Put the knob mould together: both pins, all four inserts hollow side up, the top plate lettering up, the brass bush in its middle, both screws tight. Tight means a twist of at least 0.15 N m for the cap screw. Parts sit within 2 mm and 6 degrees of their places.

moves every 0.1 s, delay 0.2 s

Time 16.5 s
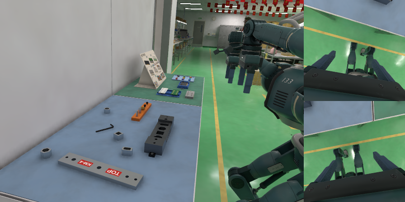C519 R607562522500600500522500598110e643521588 L593553446500600500522500598110e608512373

hold
B504502497
B513507488
B525513476
B537518466
B546522459
B551525453
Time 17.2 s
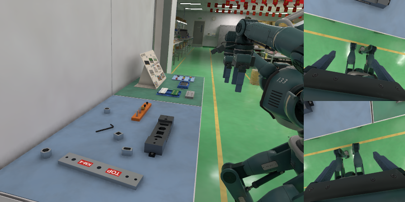C519 R602562524500600500527500596110e641521588 L584552448500600500527500596110e598512374

B553525451
B552524452
B547523457
B540519464
B530514473
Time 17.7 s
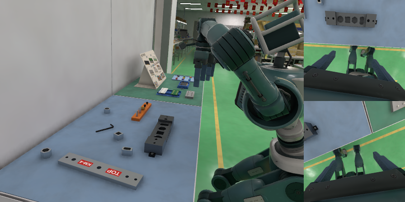C519 R582562530500600500543500590110e632521586 L550553459500600500543500590110e552512384

B517509483
hold
hold
hold
hold
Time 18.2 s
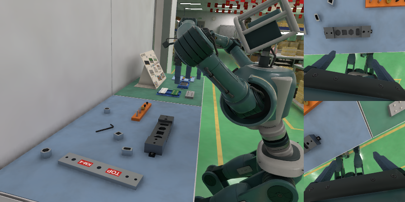C519 R574562534500600500550500587110e628521586 L538553465500600500550500587110e530512392

hold
hold
L492507508500500500494
L484515516500500500483
L476522524
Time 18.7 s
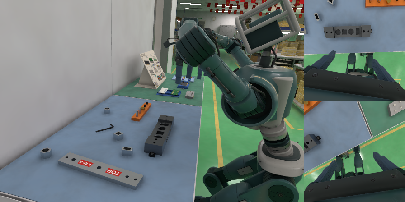C519 R575562534500600500550500587110e628521586 L538553466500600500550500587109e530512391

L471526529500500500485e486504526
L467529532e486505530
L465531534500500501484e485509533
L464532535e485512535
L464532535500499501484e486514536
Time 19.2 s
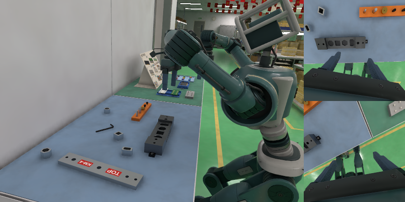C519 R575562534500600500550500587110e628521586 L521568483501600499550500587072e522516408

L465531535e488516537
L465531535501500501484e490518538
L464531535e492520540
L465531534500500501487e494524541
L470528530e497523538
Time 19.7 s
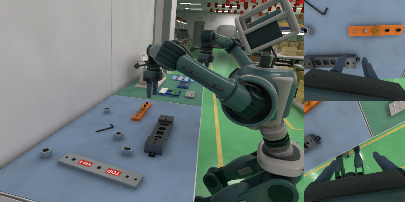C519 R575562534500600500550500587110e628521586 L505584502500600499549500587044e517523425

L475524524e500520531
L484519515e500515519
L493516508e500509509
L497509503
L499503501
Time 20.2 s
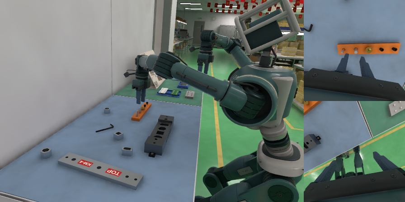C519 R574562534500600500550500587110e628521586 L492598515500600499549501587034e517534444

hold
hold
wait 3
L500504500
L500509500
L500513501
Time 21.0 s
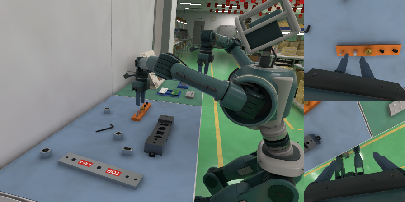C519 R575562534500600500550500587110e628521586 L492599516500600500549500587034e517535445

L500514501
L500514501501500500500
L500513501
L500509501
L500506501500500500466
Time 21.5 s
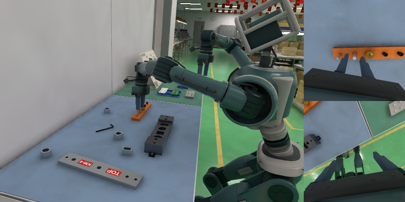C519 R575562534500600500550500587110e628521586 L492606516500600500549500587034e516539445

hold
L499502500
hold
hold
hold
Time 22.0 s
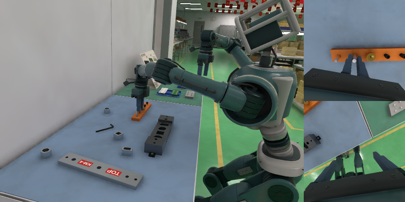C519 R575562534500600500550500587110e628521586 L492609516500600500549500587014e515540446

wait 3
L501489500
L502477499
L505471496
L510473491
L517480485
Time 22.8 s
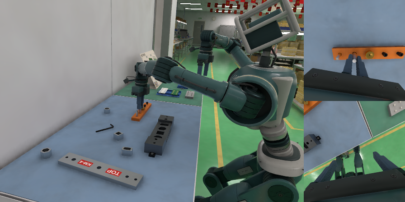C519 R574562534500600500550500587110e628521586 L492604516500600501549500587013e516538445

L523488480
L531494473e500484467
L539498467e502484462
L543500464500500499500e503487461
L543500464e504490463
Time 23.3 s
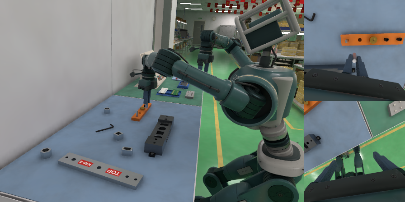C519 R574562534500600500550500587110e628521586 L502595506499600501549500587013e515529432

L537500468e505492469
L530501474
L520506483
L511510491
L504509496
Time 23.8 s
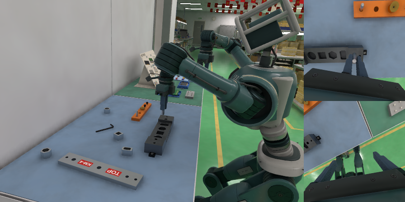C519 R575562534500600500550500587110e628522586 L523595487499600501549500587013e517524413

hold
hold
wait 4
L500501501
L499502502
L499503502
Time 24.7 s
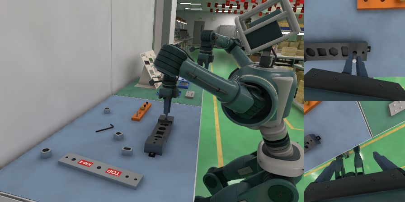C519 R574562534500600500550500587110e628521586 L525598484500600500549500587013e517525411

L500504501
L500505500
L500505499
L500505499
L500505500
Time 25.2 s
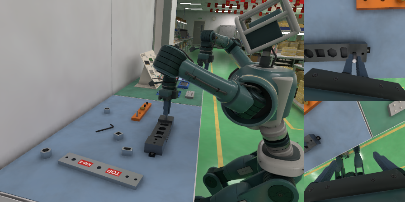C519 R575562534500600500550500587110e628521586 L525600485500600500549500587013e516526412

L501505500
L501505500
L500505500
L500505500
L500506500
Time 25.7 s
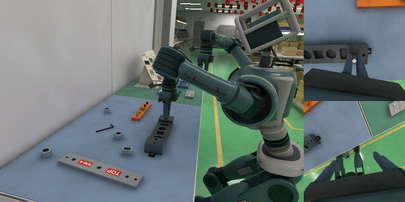C519 R574562534500600500550500587110e628521586 L525602485500600500549500587013e516527413

L501506500
L501504500
hold
hold
L500500500500500500500
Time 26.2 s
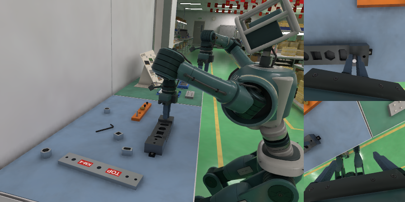C519 R574562534500600500550500587110e628521586 L525605485500600500549500587013e515528413

hold
hold
hold
L500500500500500500512
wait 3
L500496500
L500485501500500499500
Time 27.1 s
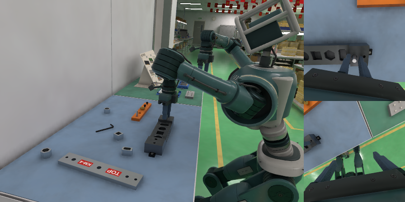C519 R575562534500600500550500587110e628521586 L525605485500600500549500587025e515528413

L495478503
L484479508
L472486513500500500503
L460494519e497503519
L452499523499500500503e496506527
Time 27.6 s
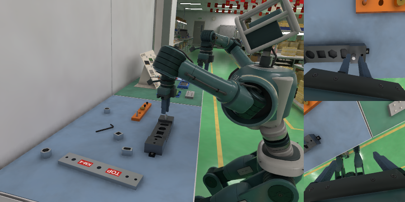C519 R575562534500600500550500587110e628521586 L522597487500600500549500587025e516526413

L448501524e495510531
L450502523
L458504520
L470508515
L483513508
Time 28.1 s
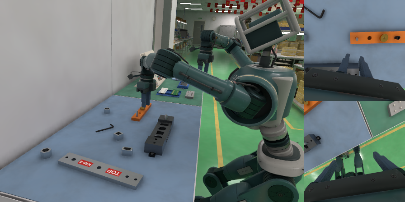C519 R574562534500600500550500587110e628521586 L495596501501600499549500587029e514532431

L493514503
L498509501
L500503500
hold
hold
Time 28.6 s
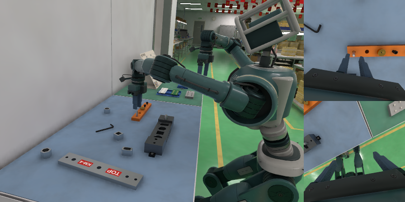C519 R574562534500600500550500587110e628521586 L488601505501600500549500587029e513536434

hold
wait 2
L500505500
L500511500
L499514499
L499514499500501501500
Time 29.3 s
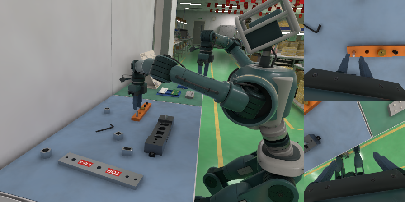C519 R575562534500600500550500587110e628521586 L489602505500600500549500587029e513536434

L500512499
L500508500500500500471
L500505500
hold
hold
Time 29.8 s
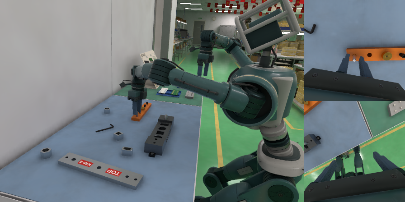C519 R575562534500600500550500587110e628521586 L488608504500600500549500587029e512539434

hold
hold
hold
L500487500
L500474499
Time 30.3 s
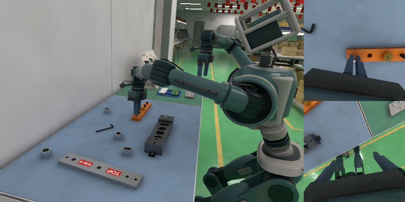C519 R574562534500600500550500587110e628521586 L488609504500600500549500587009e512540434

L502469495e504482494
L504469491
L506473485
L508478479
L511484472
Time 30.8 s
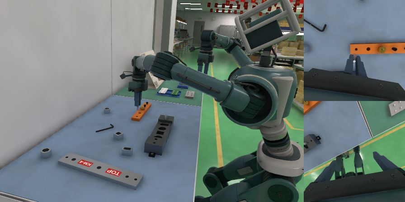C519 R575562534500600500550500587110e628521586 L489595501500600500550500587009e514533431

L514490465
L518496455
L521499446e511498443
L523500441e516502439
L524500440500500499500e519510439
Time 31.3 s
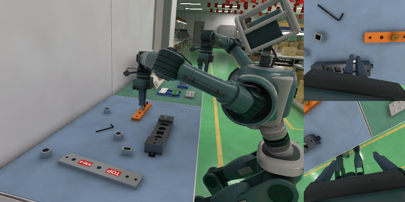C519 R574562534500600500550500587110e628521586 L496589481499600500549500587009e515528411

L523501440e523515440
L522501442e527519444
L520501449e527522452
L517503458
L512509468
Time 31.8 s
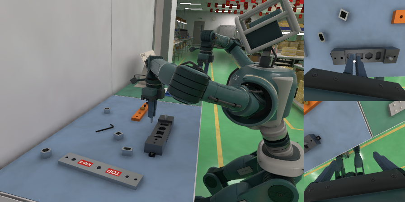C519 R575562534500600500550500587110e628521586 L507589448499600501549500587009e526534377

L508515477
L504518487
L502518495
L500512499
hold
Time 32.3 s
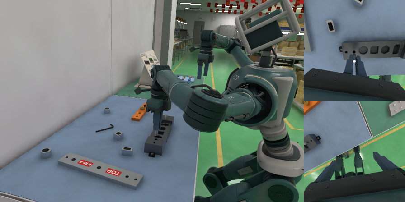C519 R575562534500600500550500587110e628521586 L512595435499600500549500587009e534545363

L500501500
hold
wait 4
L500502500
L500504500
L500505500
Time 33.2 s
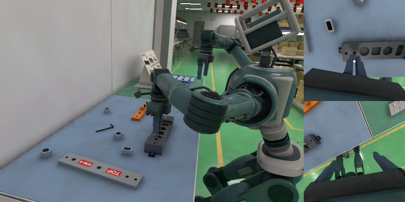C519 R575562534500600500550500587110e628521586 L512598435500600500549500587009e535547363

L499505500
L499505500
L500505500
L501506500
L501505500
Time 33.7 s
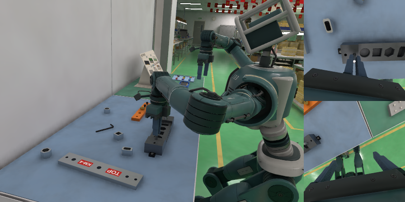C519 R574562534500600500550500587110e628521586 L511600435499600500549500587009e534547363

L501505500
L501506500
L501506500
L501505500
L501505500
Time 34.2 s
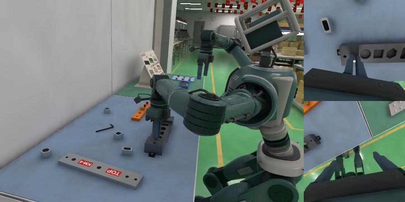C519 R574562534500600500550500587110e628521586 L511603435499600500549500587009e534548363

L501504500
hold
hold
L500500500500500500500
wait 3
L500500500500500500513
hold
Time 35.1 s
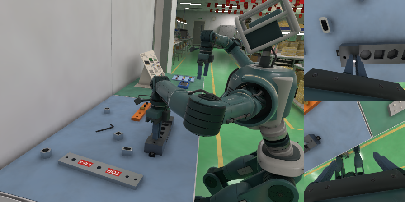C519 R575562534500600500550500587110e628521586 L511604435499600500549501587009e534548363

hold
hold
L500496500
L499485499500500499500
L496477496500498499500
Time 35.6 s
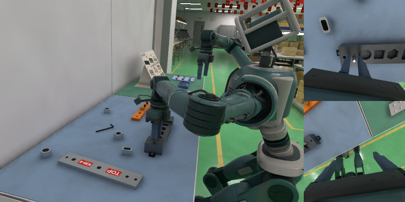C519 R575562534500600500550500587110e628521586 L511605435499600500549501587022e534548363

L490479491500493500500
L482487485500484500505
L473495478500469500500
L465499473500456500510
L459501467500451500500
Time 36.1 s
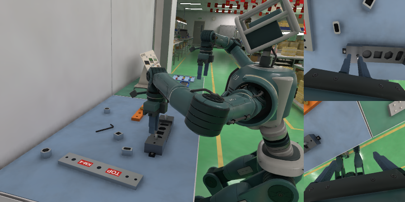C519 R575562534500600500550500587110e628521586 L507596431500600500538500592022e536548362

L455501463500449500505e501498500
L453500462499449500500
L453500462499449500505
L454501462499449500500
L453501462499449501505
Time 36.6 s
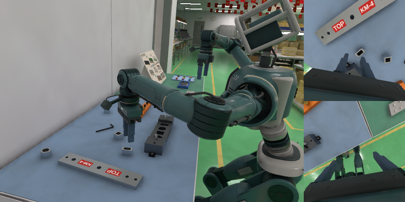C519 R575562534500600500550500587110e628522586 L483595414501600500449500586037e536548361

L453500463499449501500
L454500464499451501503
L459499468499456501500
L466499474499464501500
L475500481499474502500
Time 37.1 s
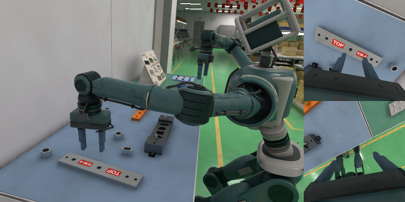C519 R575562534500600500550500587110e628522586 L457595394501600501400501506050e527544371

L484500489499484502500
L493500496499493501500
L498500499499499500503
hold
hold
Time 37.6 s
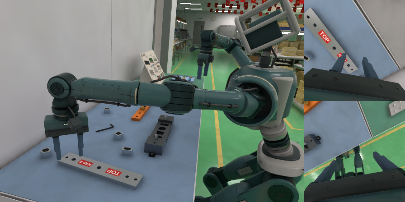C519 R574562534500600500550500587110e628522586 L445596386500600501407501463050e520544382

hold
hold
B500501499
B499505494
B497510487
B495517480
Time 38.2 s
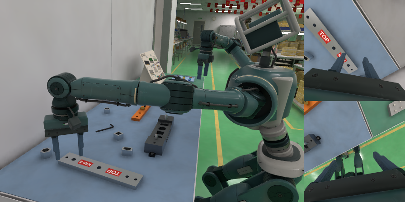C519 R575562534500600500550500587110e628522586 L444595386500600500407500463053e519544382

L500500500 B493522474
B492527468
B492530463
B492533460
B491534459
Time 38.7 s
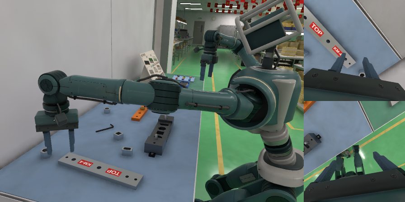C519 R579562527500600500558500581110e636522575 L435595392500600500404500473053e511544381

B491535458
B491534459
B492532462
B492528466
B493524470
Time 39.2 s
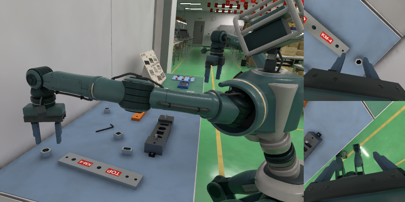C519 R584562515500600500570500571110e648522554 L420596405500600500401500488053e493544382

B495519476
B496514483
B498508491
hold
hold
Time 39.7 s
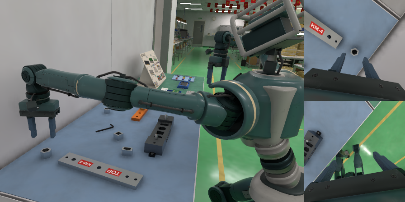C519 R585562507500600500577500564110e653522538 L412596413500600500400500498053e482544384

hold
hold
hold
hold
L500505500
L500510500
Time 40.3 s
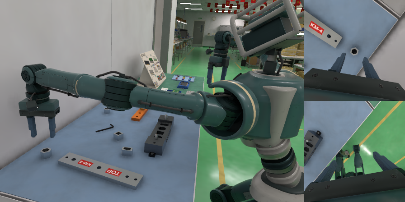C519 R585562507500600500577500564110e654522538 L412596413500600500400500498053e481544384

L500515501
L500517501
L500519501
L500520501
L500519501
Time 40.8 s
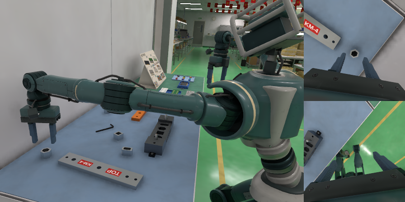C519 R585562507500600500577500564110e654522538 L412603414500600500400500498053e481546383

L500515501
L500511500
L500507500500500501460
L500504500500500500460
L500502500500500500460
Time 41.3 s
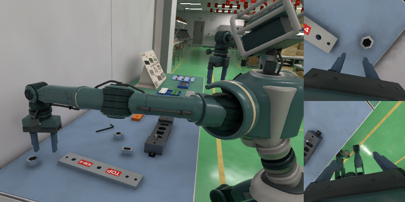C519 R585562507500600500577500564110e654522538 L412611414500600500400500498053e481550383

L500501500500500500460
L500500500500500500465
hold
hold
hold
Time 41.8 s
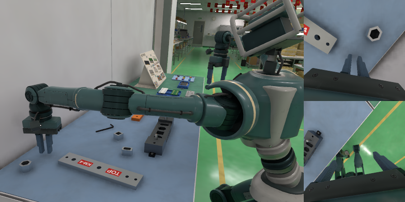C519 R585562507500600500577500564110e654522538 L412612414500600500400500498012e481550383

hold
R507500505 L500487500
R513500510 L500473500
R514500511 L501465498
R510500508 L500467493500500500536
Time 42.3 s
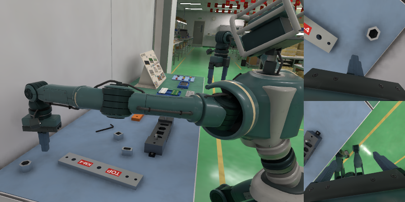C519 R588562509500600500577500564110e657523538 L412606414500600500400500498000e481548383

R505500504 L499477479
L499488467499501500540
L499497468499502500540
L500500478500501500533
L500500488
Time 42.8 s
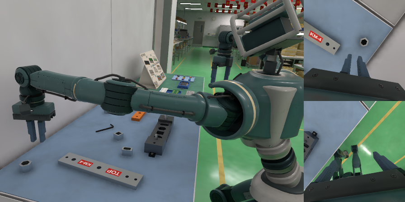C519 R591562511500600500577500564110e660525538 L411595402500600500400500499027e482545378

hold
hold
hold
hold
B500505500
B501513500
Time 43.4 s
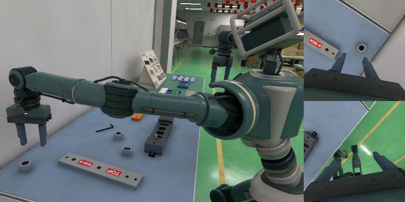C519 R591562511500600500577500564110e660525538 L411595399500600500400500499051e483546376

B501519500
B501519500
B501513500
hold
hold
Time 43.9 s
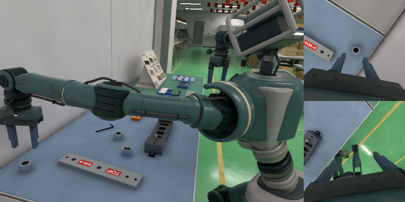C519 R585562507500600500577500564110e654525534 L405595395500600500400500499051e477546372

hold
hold
hold
hold
L500504500
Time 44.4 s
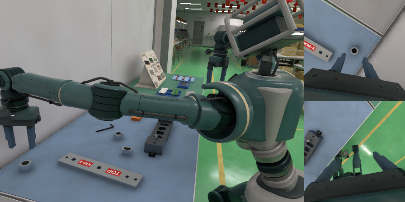C519 R585562507500600500577500564110e654525533 L405595395500600500400500499051e476546371

L500510500
L500515500
L500518500
L500520500
L501521500
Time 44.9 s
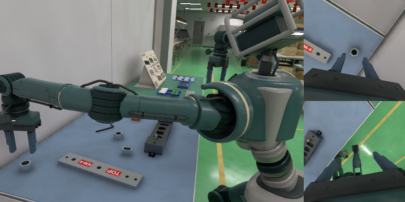C519 R585562507500600500577500564110e654525533 L405600395500600500400500499051e476547371

L500518500
L500515500
L500511500
L500507500500500500460
L500504500500500500460
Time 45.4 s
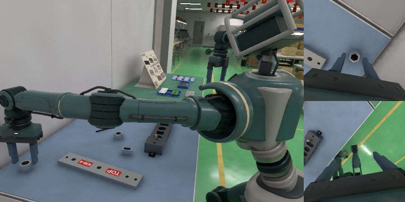C519 R585562507500600500577500564110e654525533 L405610395500600500400500499051e476551370

L500502500500500500460
L500501500500500500462
hold
hold
L500487500
